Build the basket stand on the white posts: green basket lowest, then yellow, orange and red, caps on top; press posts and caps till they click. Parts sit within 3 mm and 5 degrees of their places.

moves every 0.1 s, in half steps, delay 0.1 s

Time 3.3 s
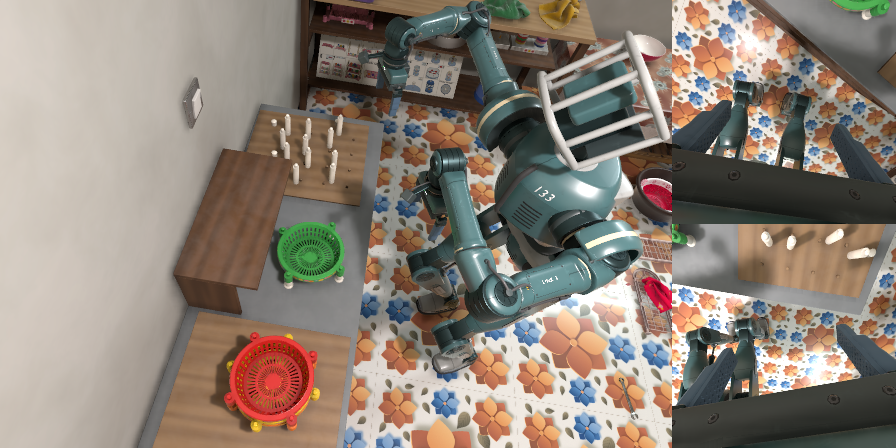C556 R551719507499600500475500597110e610680552 L573733414500600501475499597110e591695342

hold
B501498500
B504493500
B508487501
B513480501
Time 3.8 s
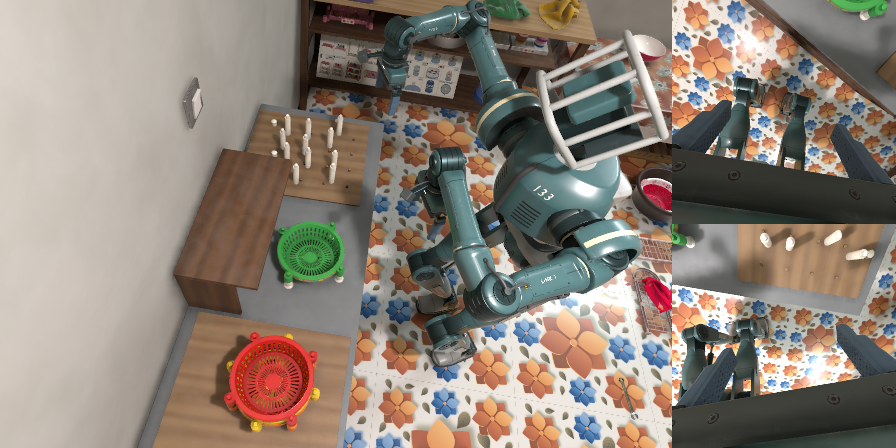C556 R550719509499600500475500597110e609680553 L572732415500600501475499597110e590695343

B517474501
B519470501
B521466501
B522465502
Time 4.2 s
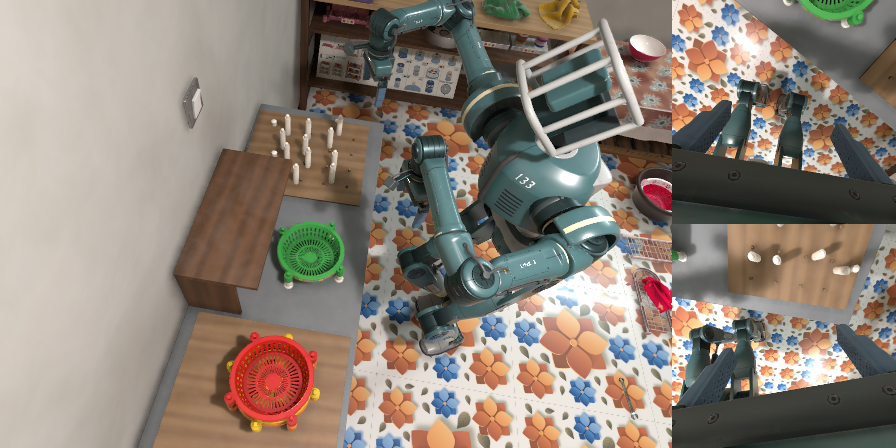C556 R540719517499600500475500597110e600680561 L562733423500600501475499597110e582695350

B522464502
B521465502
B520468501
B518472501
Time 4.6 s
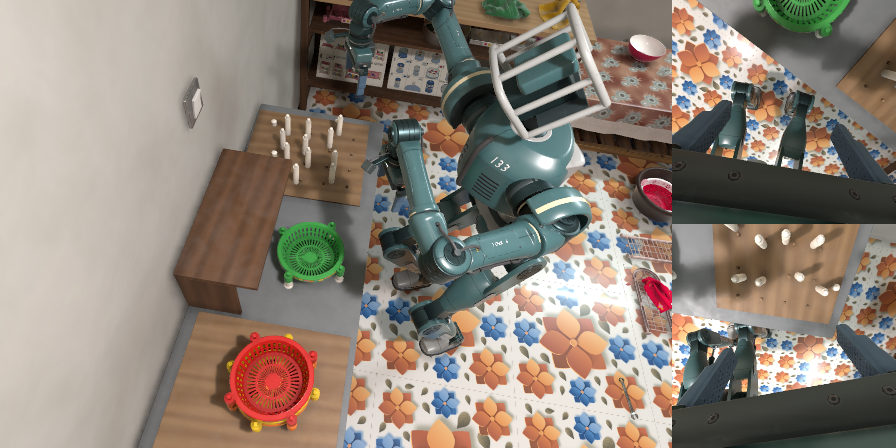C556 R527719529499600500474500597110e587680573 L550733435500600501474499597110e570695362

B515477501
B511482501
B507489500
hold
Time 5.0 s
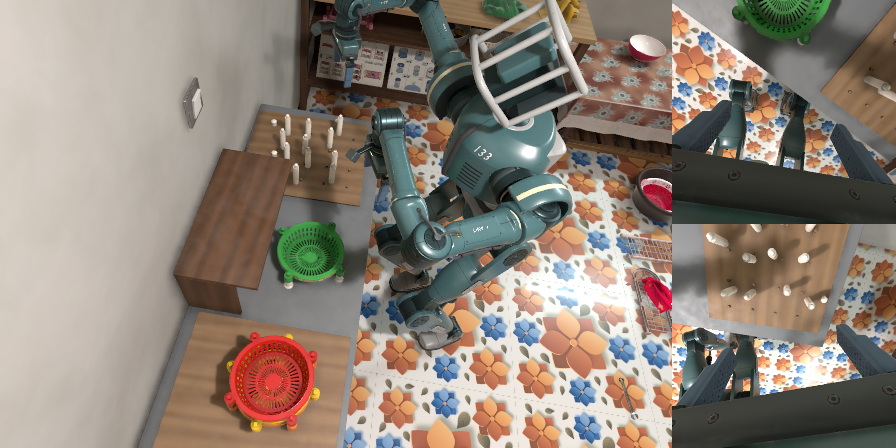C556 R519719536500600500474500597110e578680580 L542733442500600501474499597110e561695370

hold
hold
hold
hold
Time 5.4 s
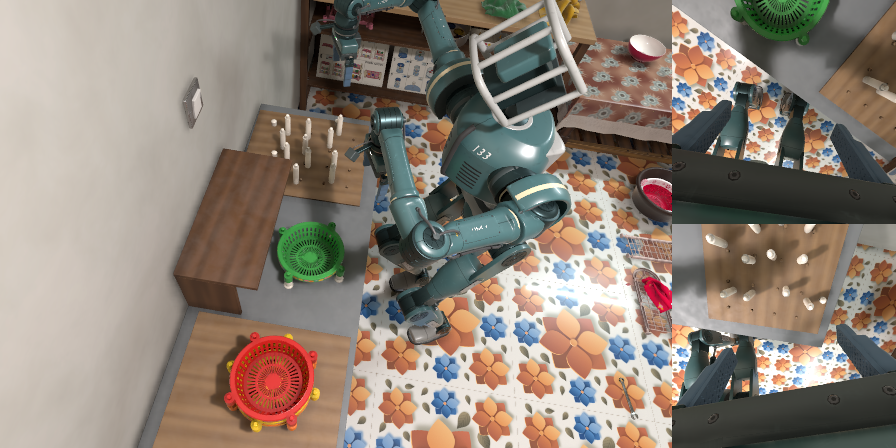C556 R518719536499600500474500597110e577680581 L542733442500600501474499597110e560695371

hold
R500500496498502500500
R501502492494504499500
R502504484490508499500e504502502
R504506474484514498500e506502503
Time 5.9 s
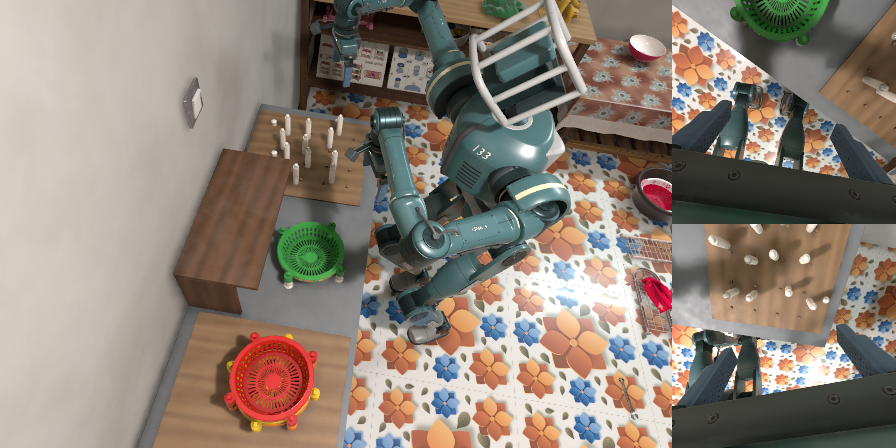C556 R518719535500600497476502597110e577680581 L541733442500600501474499597110e560695371

R505506464478518498500e508506505
R506504454472522497500e509510507
R507504446466528495500e509512507
R508498438461534490500e511514509
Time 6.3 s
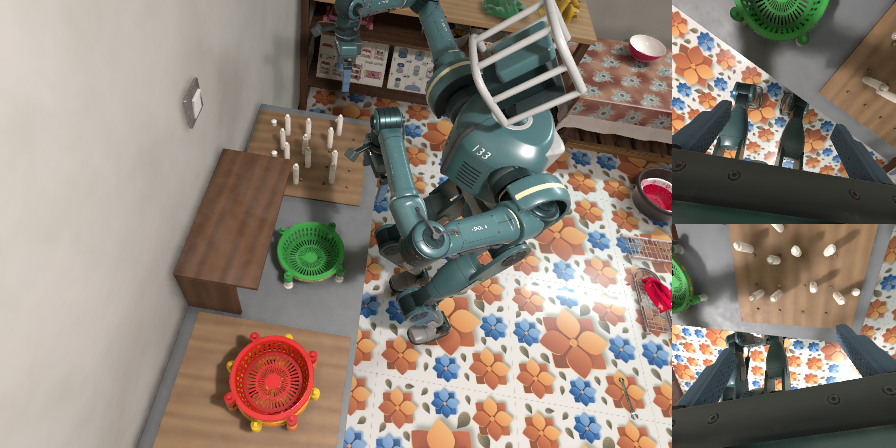C556 R520720527500598481490519598110e578681582 L541733442500600501474499597110e560695371

R509492429455540486500e511516509
R509484423452544481500e511518509
R508476418446548475500e511522509
R506464416441550468500e511524509
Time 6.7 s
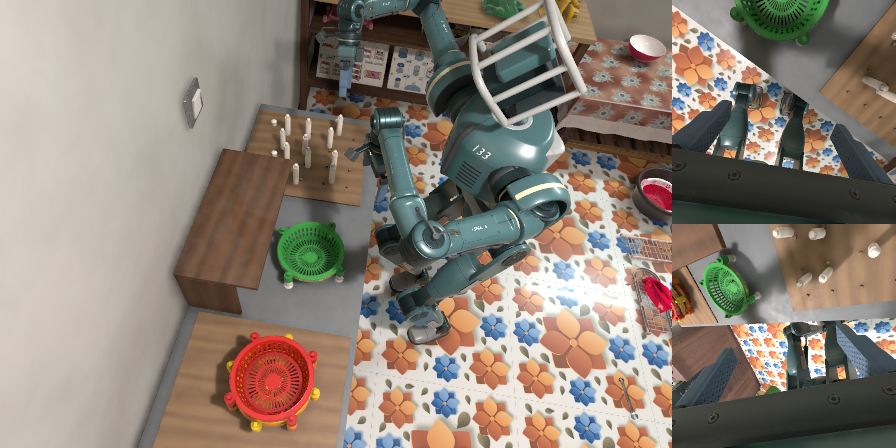C556 R522718512500587450522549584110e580684584 L541733442500600501474499597110e560695371

R504452418438554458500e509526509
R500440422435556448500e507528509
R493430427432556437500e505530509
R484422436429554427500e501528506
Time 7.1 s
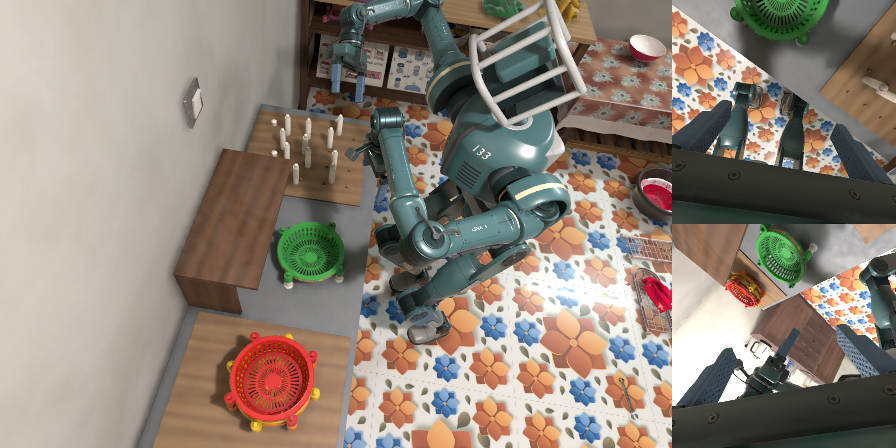C556 R522708495497556417567563540110e582689586 L541732442500600501474499597110e560695371

R475418449428552417500e499530506
R465420463427550407500e501528506
R456424476425548398500e498532504
R443436490424544392500e492532501
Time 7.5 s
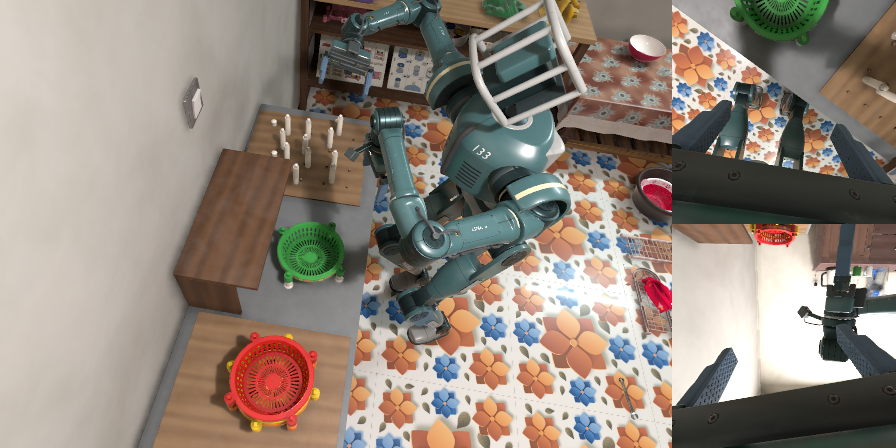C556 R517691485483513402598514485110e582695587 L541733442500600501474499597110e560695371

R431450503422540388500e490530501
R422472515424538388500e486522499
R419494522428536389500e484520498
R423516527432536393500e484520498
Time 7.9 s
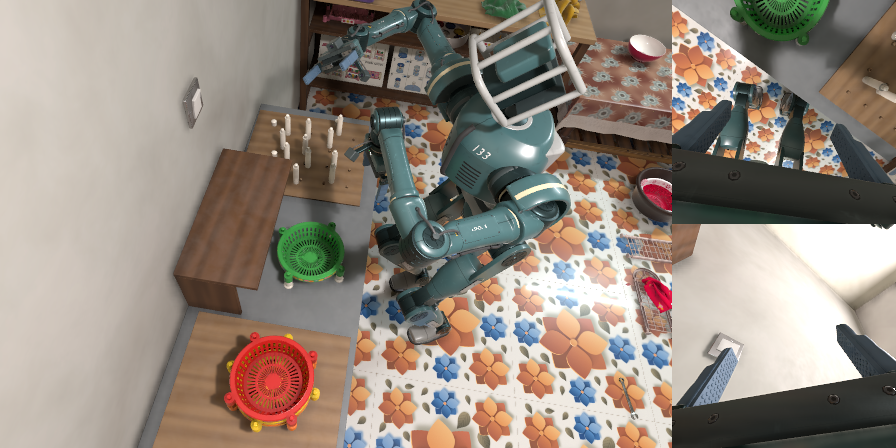C556 R502682487453486413567430476110e581700587 L541732442500600501474499597110e560695371

R431538530432536393500e482518498
R441560528436536393500e482514494
R449574531438538394500
R456588540442542396500
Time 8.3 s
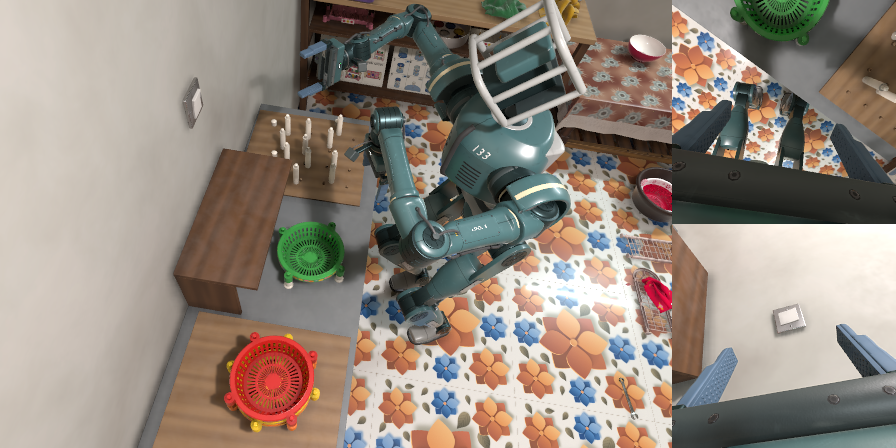C556 R488691493425497434494401512110e577704586 L541732442500600501474499597110e560695371

R463590551445548400500e482506494
R470590557451550405500e480506494
R484586559454550409500e480506494
R503582555460550412500
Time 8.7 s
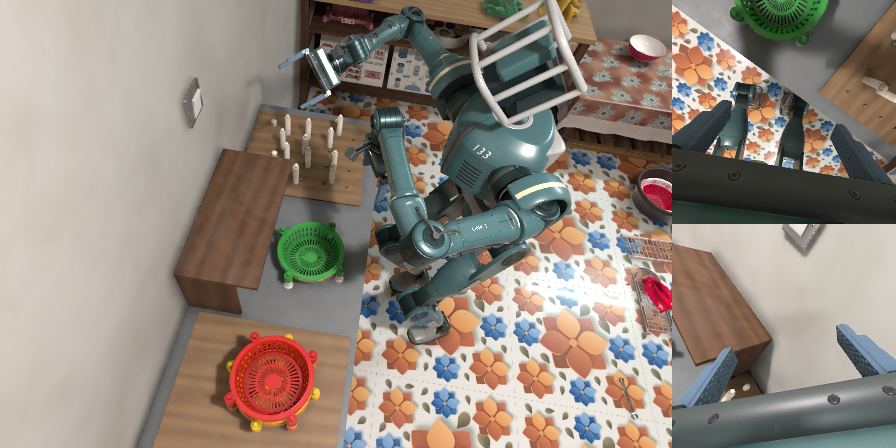C556 R481710503417533456446438557110e573706585 L541733442500600501474499597110e560695371

R522574546466550416500
R539566538471546421500
R549558533477544425500
R558546528483540430500
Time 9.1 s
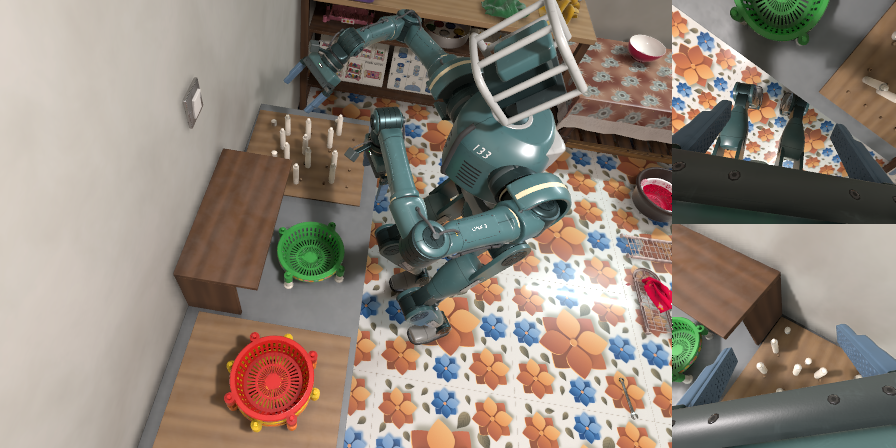C556 R486725512435569469449490585110e570707584 L541733442500600501474499597110e560695371

R562536520486536434500
R565526518490532441500
R565516516493528447500
R561506514495524451500
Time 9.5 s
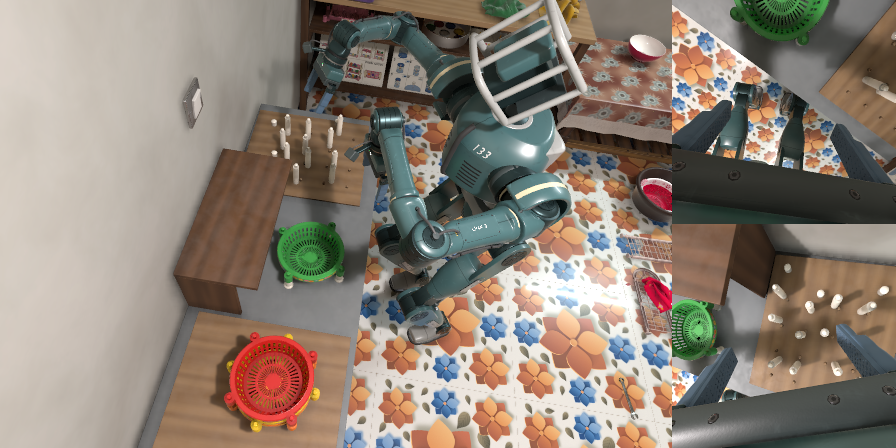C556 R499732516464590474474517595110e567708582 L541733442500600501474499597110e560695371

R555500511498520458500
R549498511499518464500
R543496510501514468500
R535494507500510474500
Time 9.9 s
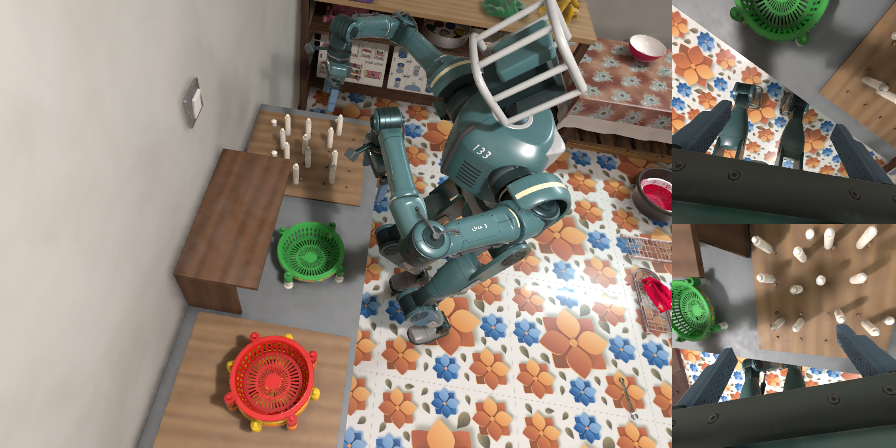C556 R511732519487596475494524597110e565709582 L541733442500600501474499597110e560695371

R528494505500508480500
R520496504501506486500
R512496503
R504498502500500498500
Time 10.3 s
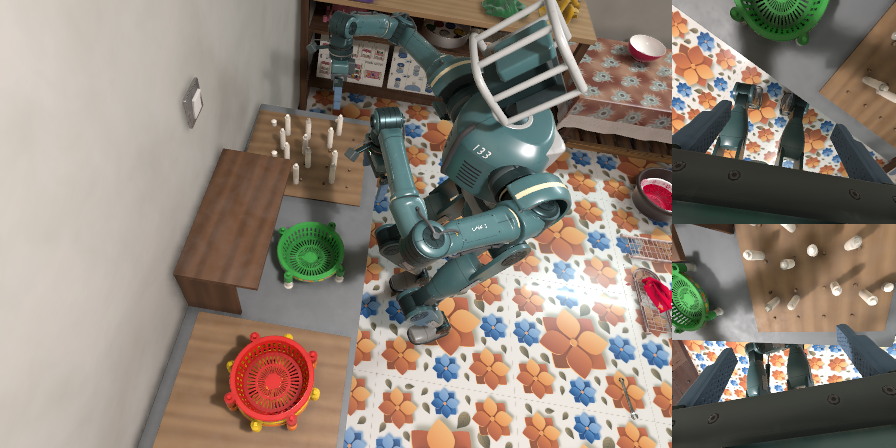C556 R516731520499597476502524597110e564709581 L541733442500600501474499597110e560695371

R500500500
hold
hold
hold
hold
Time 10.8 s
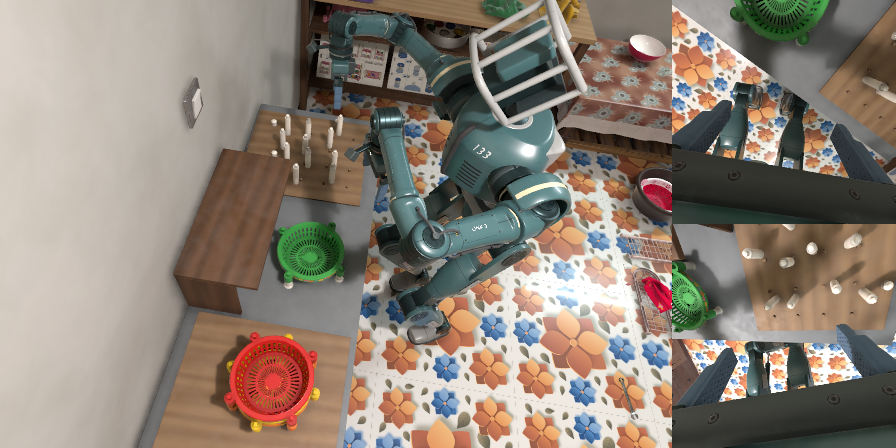C556 R516731520499597476502524597110e564709581 L541733442500600501474499597110e560695371

hold
hold
R500500498
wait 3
R499492494 L499488492e507480493
R497486486500500500460 L494480481500498500460e514466483
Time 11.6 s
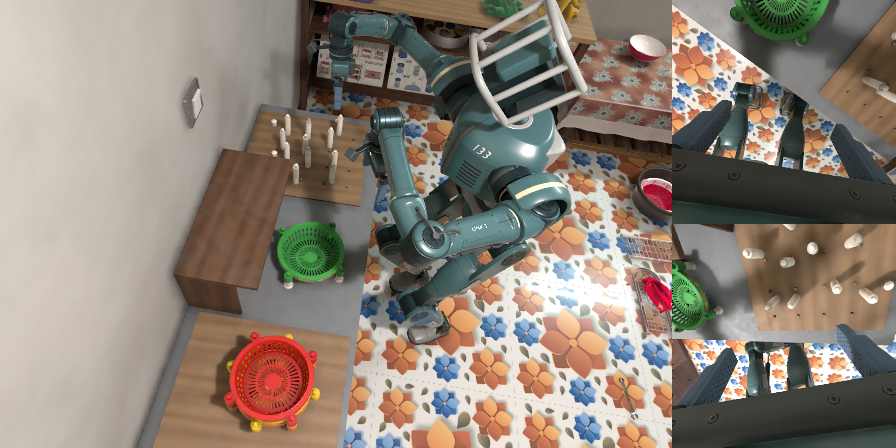C556 R516731520499597476502524597110e564709581 L541733442500600501474499597110e560695371

R495500467500500500460 L488490457502488502460e524476460
R491524449500500500460 L480512434504478502460
R487544428500500500460 L472524413504472504460
R486554414500500500460 L469530401504470504460
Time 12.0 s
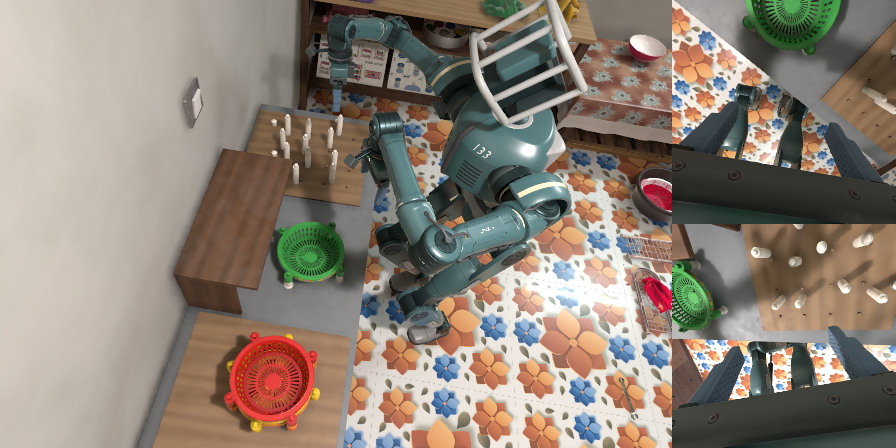C556 R515731513500597476502524597088e559711578 L539731434498600502466498594091e565691363

R487560408500500500460 L470532395504468504460
R485560406 L468532392504468504467
R483560406 L468532392503468506500
R483560408 L468530394503470506500
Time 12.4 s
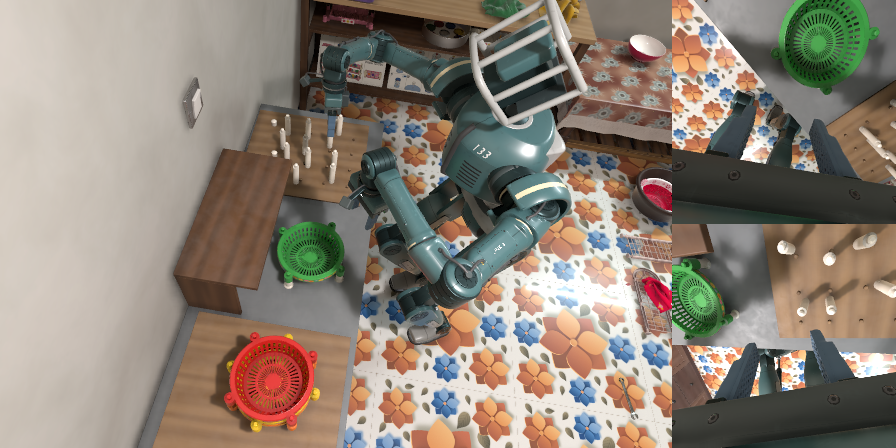C556 R512743495500597476502524597052e547719567 L532738413495600504446494584055e575697348

R485560408 L468532394504470504500
R485560408 L466532392504468504500
R485560408 L468532392504468504500
R485562406 L468530392503468506500
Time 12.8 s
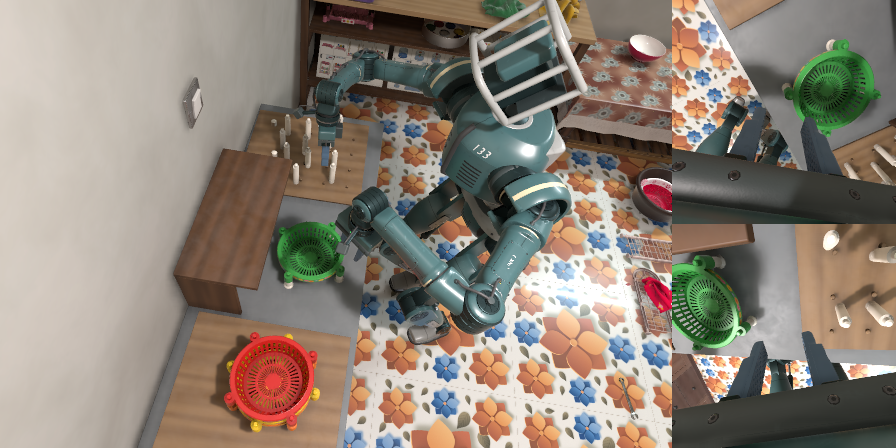C556 R508756475500597476502524597039e538727553 L525744390490599505429489570040e587702338

R485560408 L468530394503470506500
R485560410 L468532394503470506500
R484556414e483520428 L466530394504468504500
R485552422 L466530392504468504500
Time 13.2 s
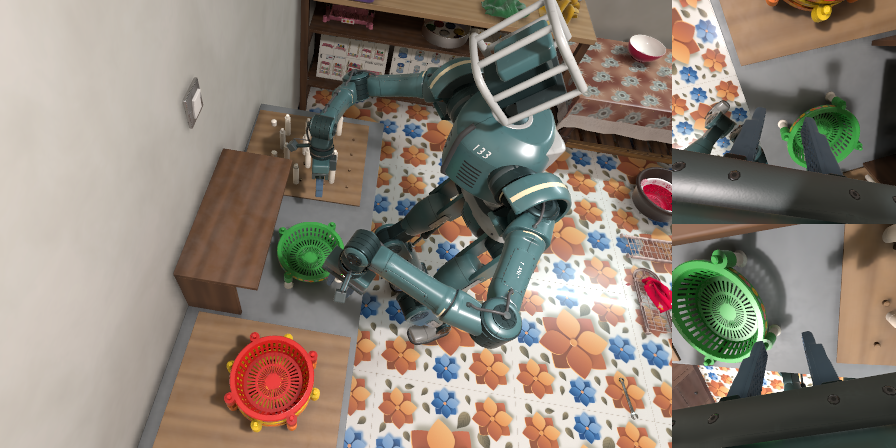C556 R505769456500597476502524597039e532734536 L519751368485599505416484552040e595706333

R489542445 L468530392503468506500e515506493
R495536469 L468532392503468506500
R497522490 L468530394503470506500
L468530396503470506500
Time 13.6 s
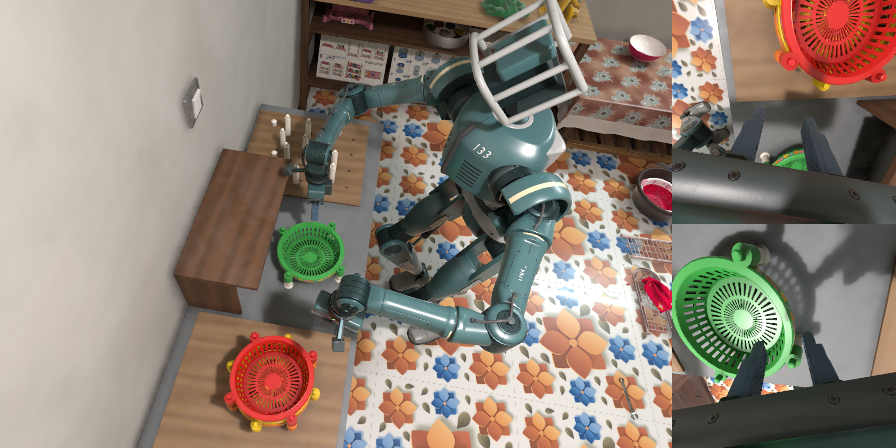C556 R503778444500597476502524597039e531737525 L512757345480598505407480530040e597708332

L472524411504472504500
R500498500 L478520434502476504500
L484522456500486504500
L488526475500494502500
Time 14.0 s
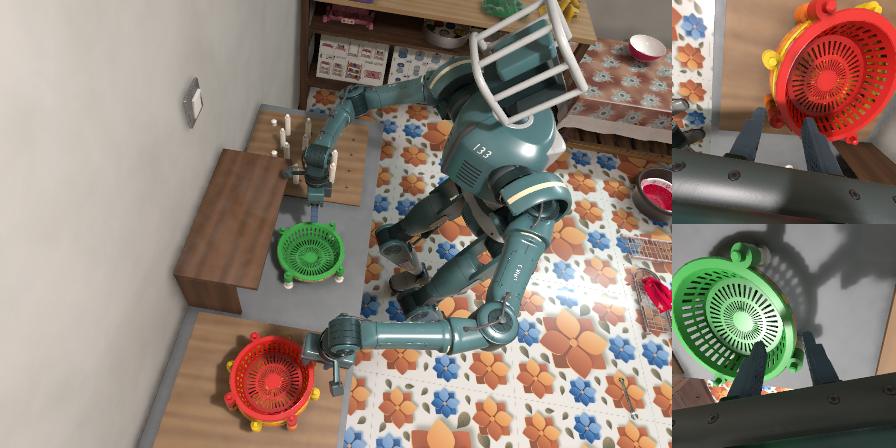C556 R503780443500597476502524597039e531737525 L506763326477597503403477511040e594710333

L495516489
hold
hold
L500500500
hold
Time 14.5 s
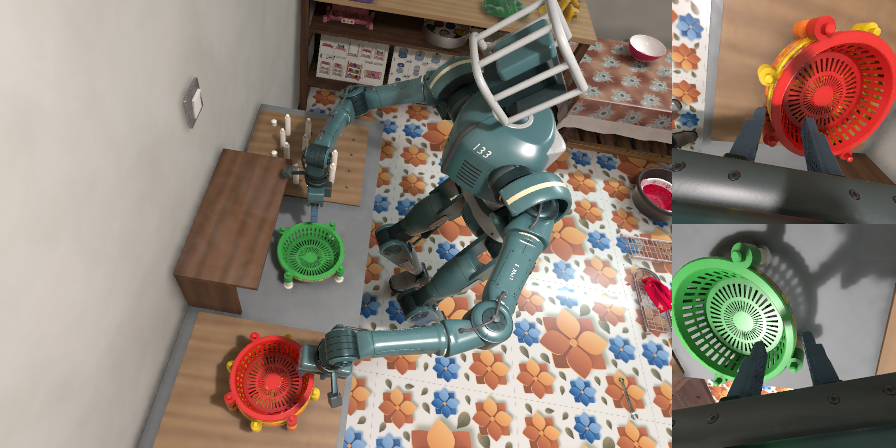C556 R503779443500597476502524597039e531737525 L505766323476597502403476508040e593712334

hold
R500500502
hold
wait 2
R498514496500500502500
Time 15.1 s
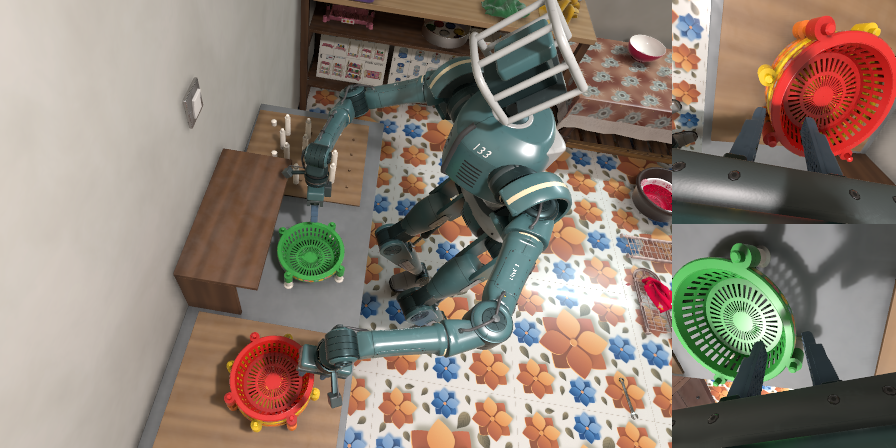C556 R503779444500597476502524597039e531737525 L505766323476597502403476508040e593712334

R497530494500502502500
R497544494
R496548498
R498544500
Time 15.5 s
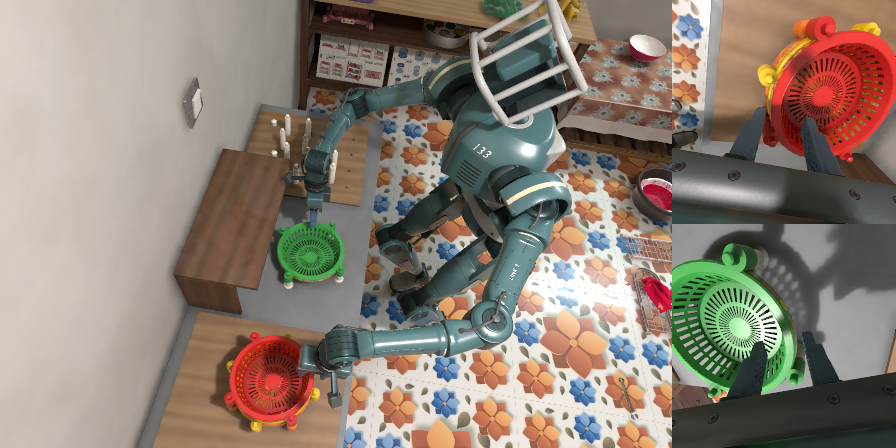C556 R502786443499597476503524597039e532739524 L505766323476597502403476508040e593712334

R500532500
R500516500
hold
R500500500
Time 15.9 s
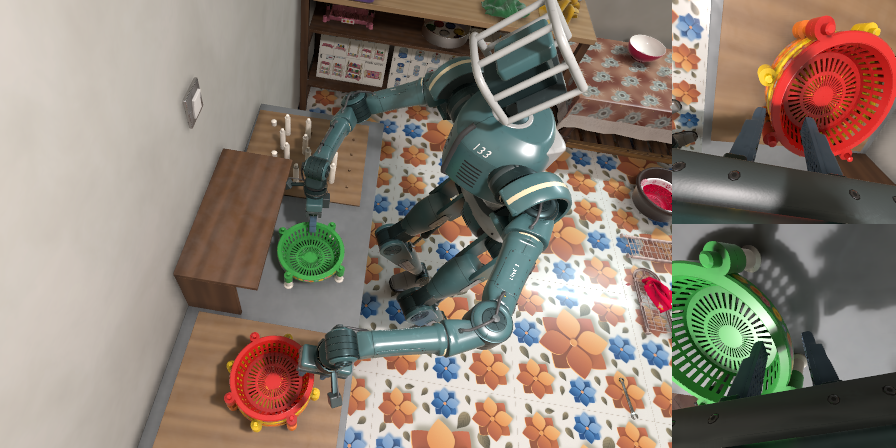C556 R502792443499597476503524597039e533742524 L505766323476597502403476508040e593712334

R500500500498500500460
hold
hold
hold
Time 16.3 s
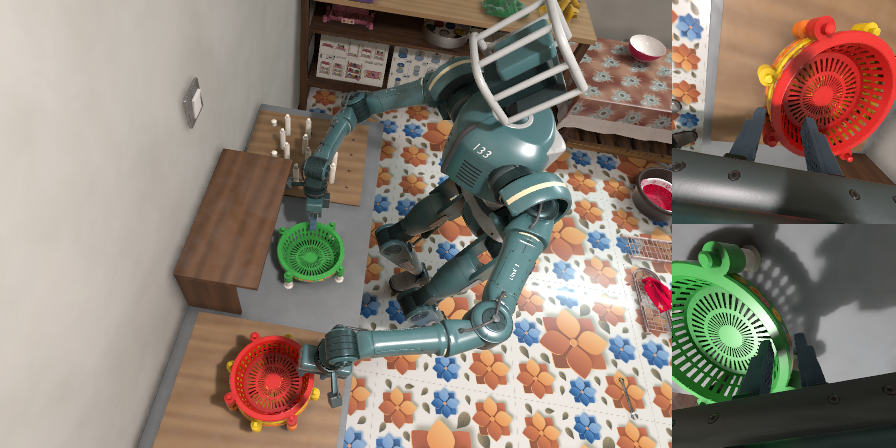C556 R502792443499597475503525597020e533742524 L505766323476597502403476508040e593712334

hold
R500500500
R500498500
R506484505
R511470513500502500500
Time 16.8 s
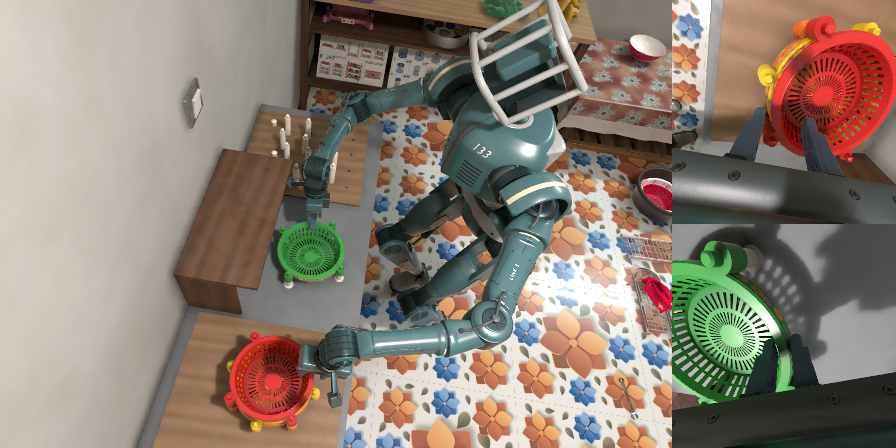C556 R502792443499597476503524597016e533742524 L505766323476597502403476508040e593712334

R523470528500508500500
R538484548498516500500
R558494568498522500500
R568498583498526500500e537500598
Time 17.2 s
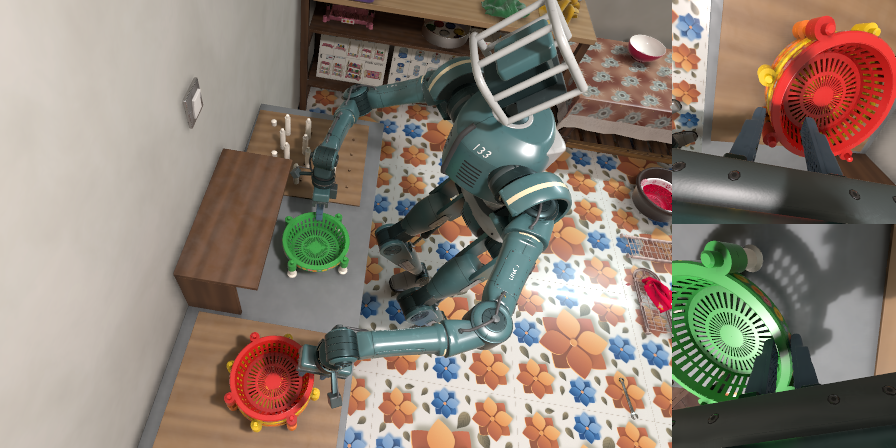C556 R508787450497597475511525596016e535742531 L505766323476597502403476508040e593712334

R574500587498526500500
R570500583498524498500
R554498565498520498500
R538500546500514500500
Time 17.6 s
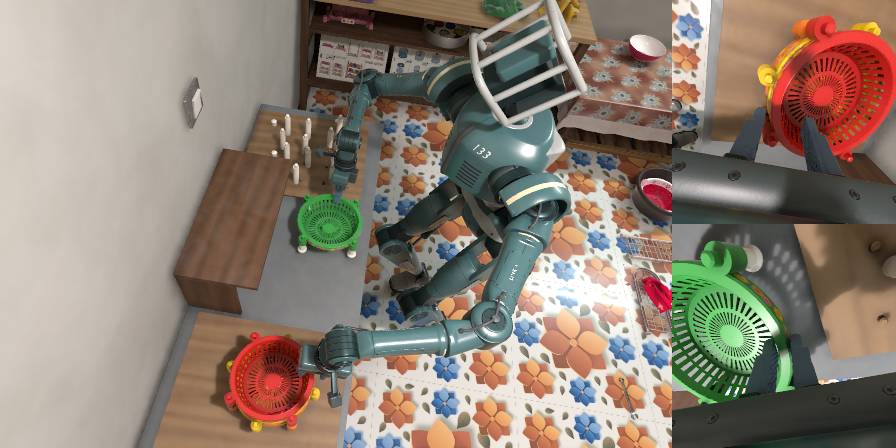C556 R523787467492597476528526593016e543741551 L505766323476597502403476508040e593712334

R518500522
R507500507500502500500
hold
hold
R498512500
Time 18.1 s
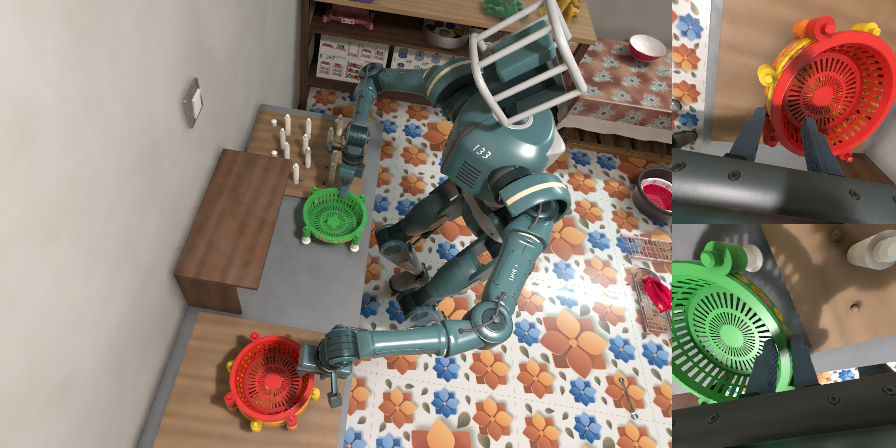C556 R526787472491597476532525591016e547740557 L505766323476597502403476508040e593712334

R498524500500500498500
R498530498
R500524498
hold
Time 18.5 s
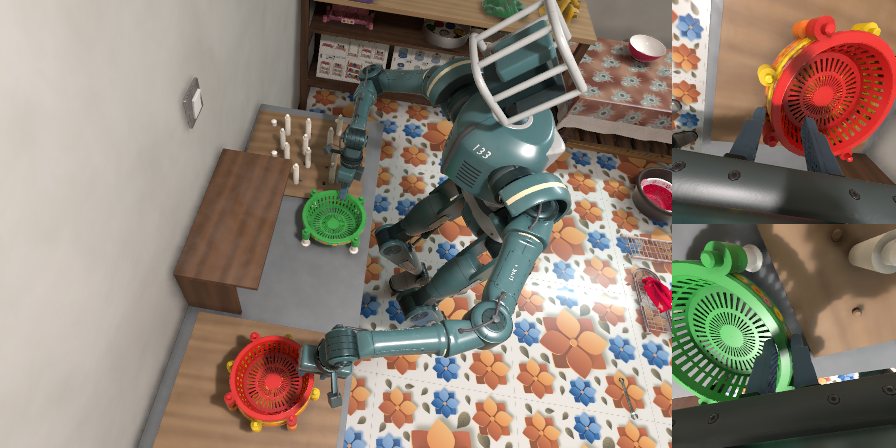C556 R526791472492597477532524591016e548741557 L505766323476597502403476508040e593712334

hold
hold
R500500500500500500500
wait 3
R500500500500500500524 L498514496
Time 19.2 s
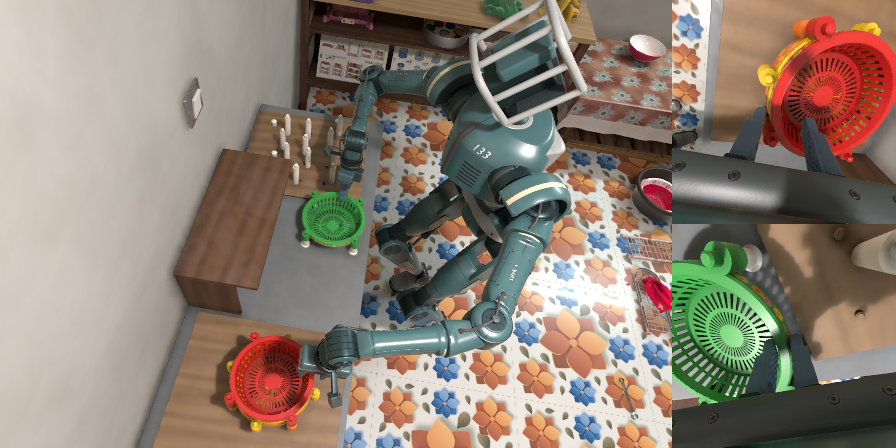C556 R526792471491597477532525591016e548742557 L505766323476597502403476508040e593712334

L499530492
L499546492
R500498500 L501550494
R500484502 L500544498
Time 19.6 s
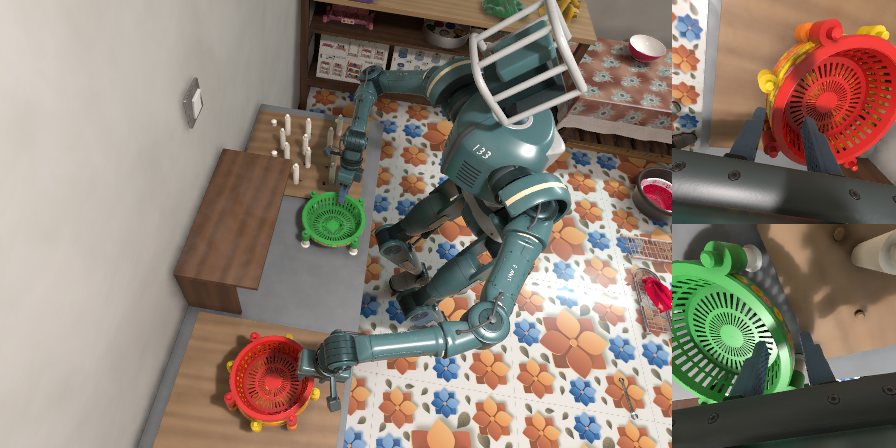C556 R526792471491597477532525591039e548742557 L505772321476597502403476508040e592714335

R500468504500500498500 L500532498498500500460
R498448518502500498500 L500518500
R495438536504500498500
R491444549508502497500
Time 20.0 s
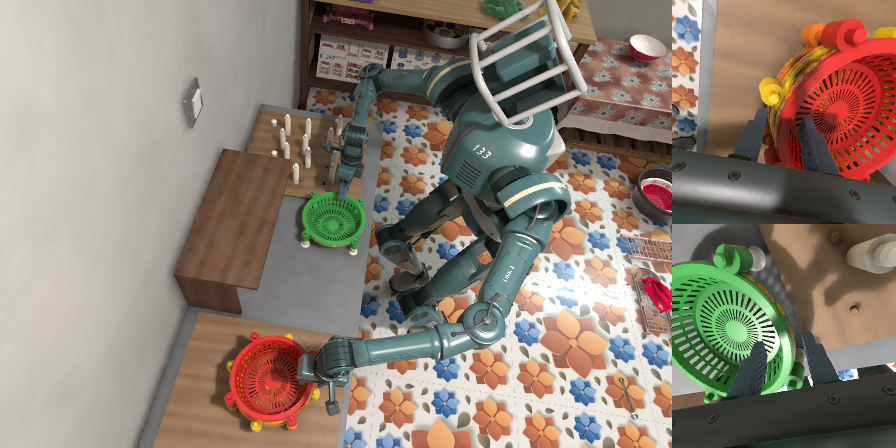C556 R526786473492597477532524592040e547739558 L505779321476597502403476508031e591717336

R490460557511504495500
R487468571513504495500
R486468587515502493500
R483472597517504494500
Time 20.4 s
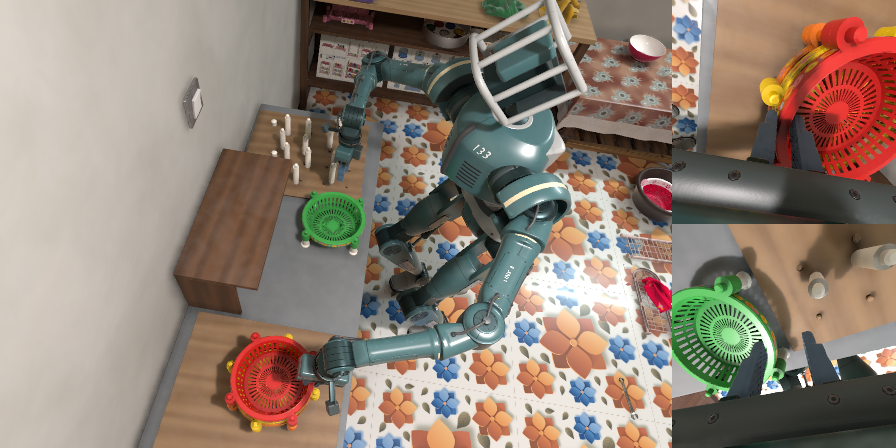C556 R524776485494599484535517592040e549732565 L505779321476597502403476508016e592717336

R484478599519504494500 L500496500
R485484589517504494500 L500478500
R487490571515502495500 L500456500
R492504545508502497500 L500430504
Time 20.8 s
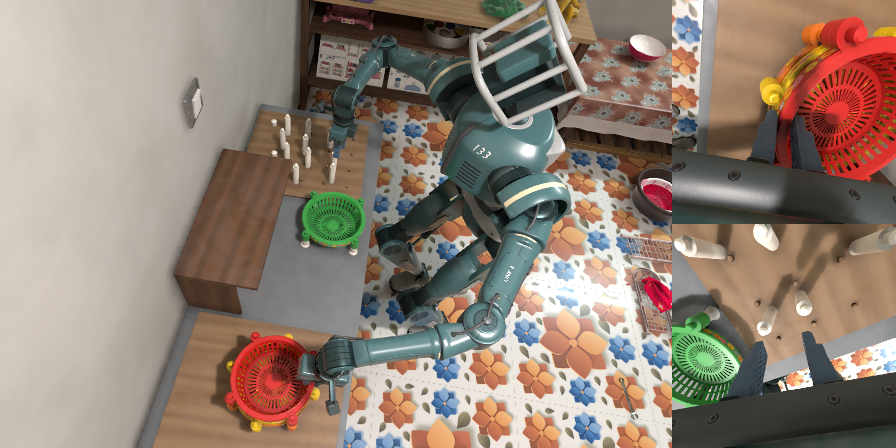C556 R520771505499600496537504593040e556723573 L505777321476597501403476508016e592717336

R496514526 L503412510
R499512512 L511406529
L521408550
L528416567
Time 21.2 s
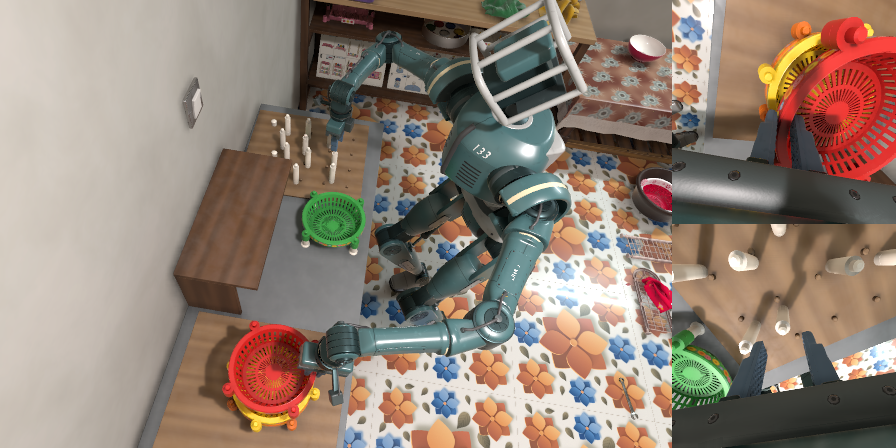C556 R519772511500600499538500592040e558722575 L506761324476597501403476508016e594710334

L529424577
L530434581
L531442577
L526460567502500500500
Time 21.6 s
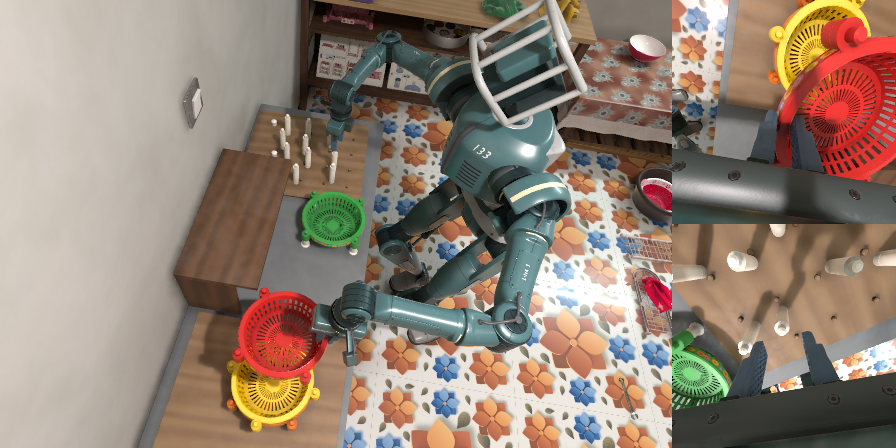C556 R519772511500600500538500592040e558722575 L512745339476597501403476508016e599705331

L519480552
L517494548
L519498550
L524500565500498502500
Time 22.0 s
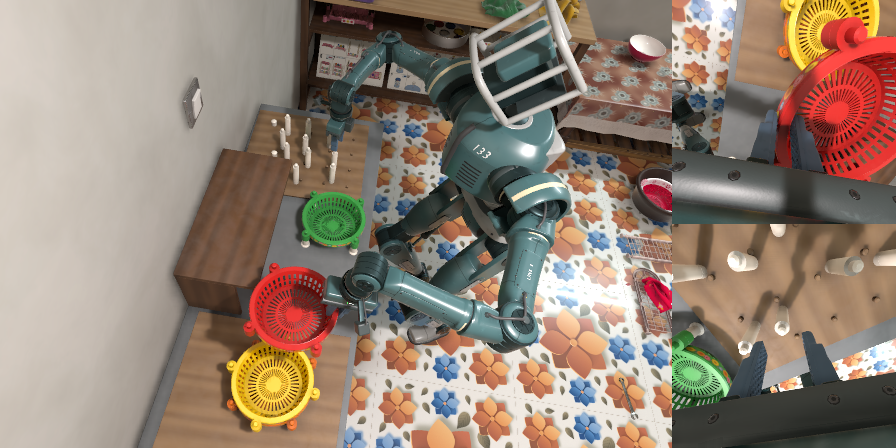C556 R519772511500600500538500592040e558722575 L516739351476597502403476508016e601703330

L529504575
R500502500 L526516569e500500500
L519534552e500504500
L514564540
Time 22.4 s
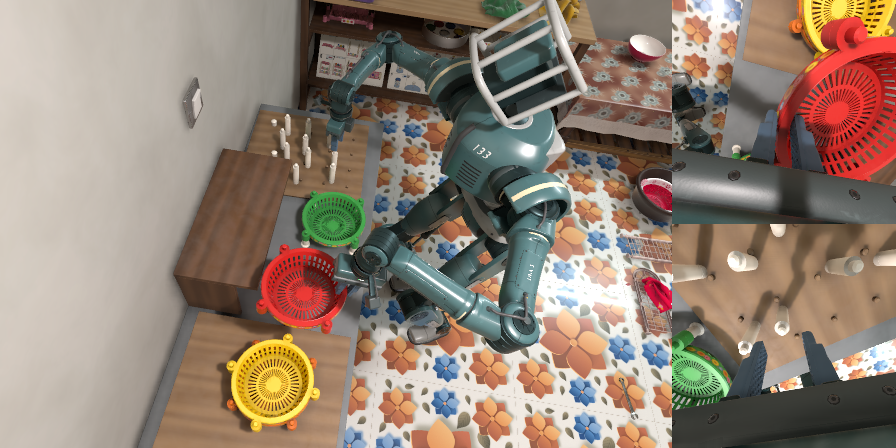C556 R519772511500600500538500592040e558722575 L522740365475597501403475507016e601704330

L513586533
R500498500 L513600531
L513604533
L513606533
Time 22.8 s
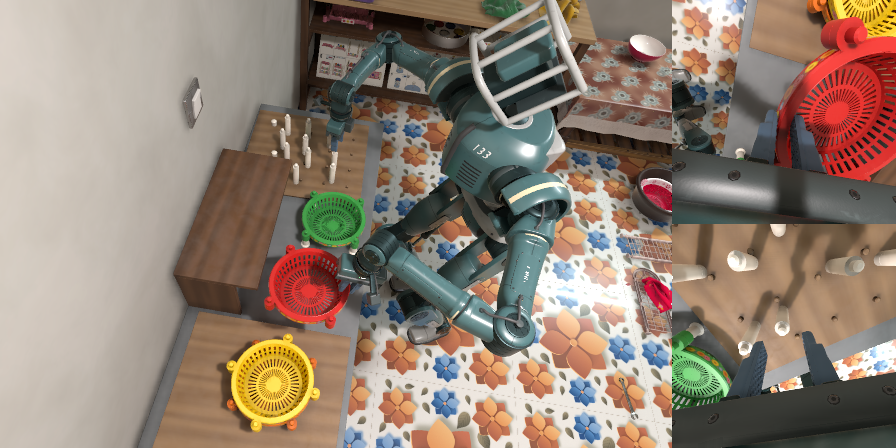C556 R519772511500600500538500592040e558722575 L525756372475597501403475507015e601709330

L513604533
L515602532
L513592529
L510572523e491526509
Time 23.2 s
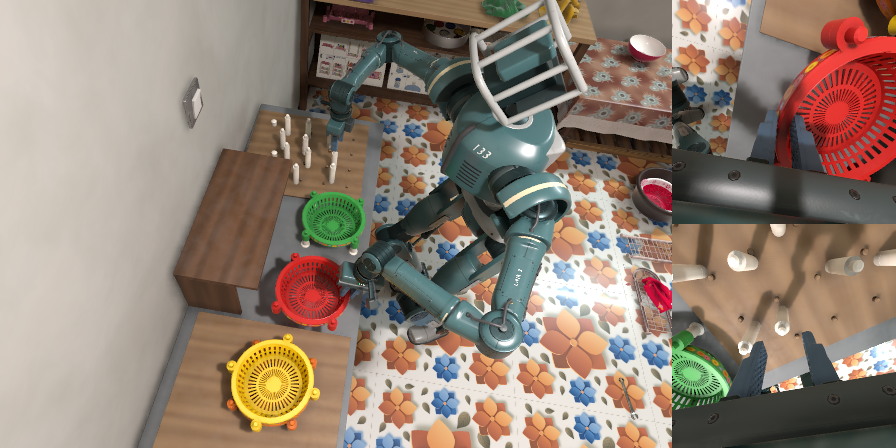C556 R519772511500600500538500592040e558722575 L527778379475597502403475507015e600718332

L505548515e491514507
L503524508
hold
hold
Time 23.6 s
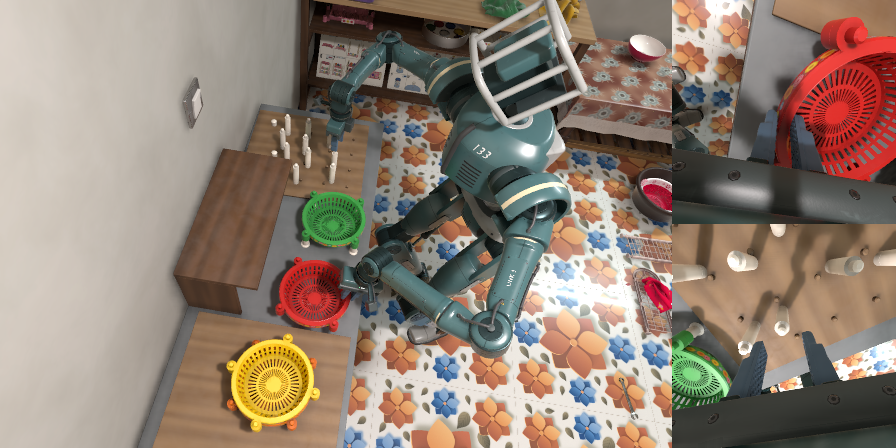C556 R519772511500600500538500592040e558722575 L529790383475597502403475507015e598722333

hold
hold
L496512498
L496524498498500498500
L498530500
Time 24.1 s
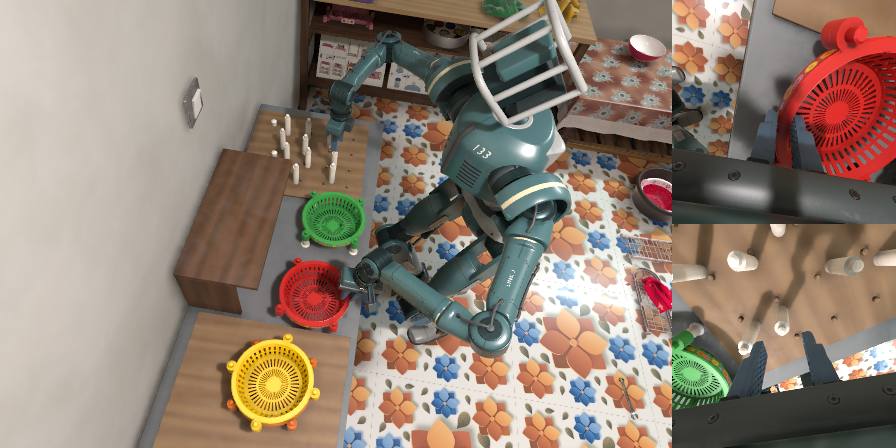C556 R519772511500600500538500592040e558722575 L529791383475597502403475507015e598722333

L498524500
L500514502
hold
hold
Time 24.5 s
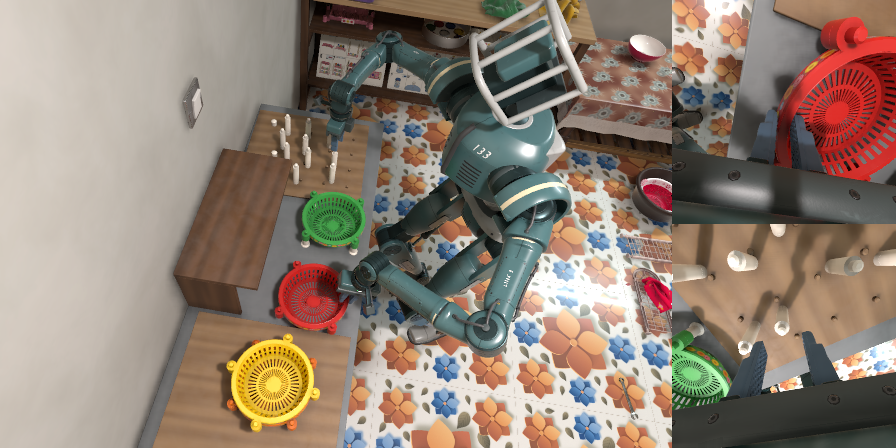C556 R519772511500600500538500592040e558722575 L528795383476597501403476507015e597724334

R496518500 L502504498500500498524
R494536499
R496556500
R498568498 L498496500
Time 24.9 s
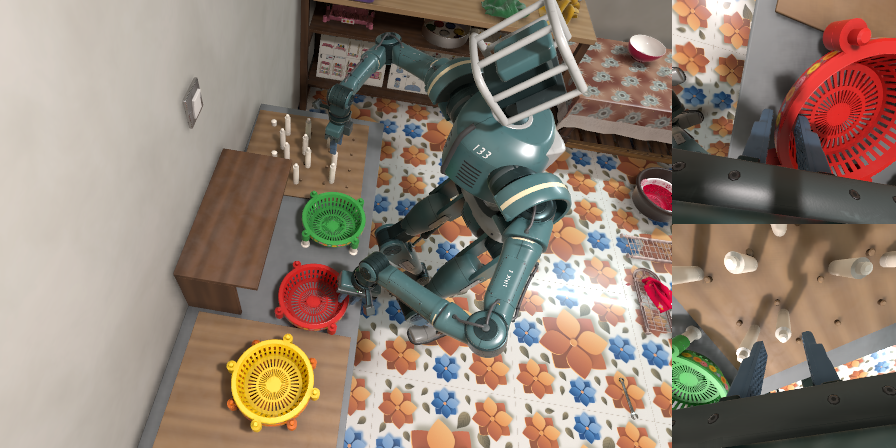C556 R518777511500600500538500592040e558723575 L528796383476597502403476507030e597724334

R500572498 L498480500
R500566500 L494460495
R500550500 L486446479500496500500
R502536500500500500460 L477444464500492500500
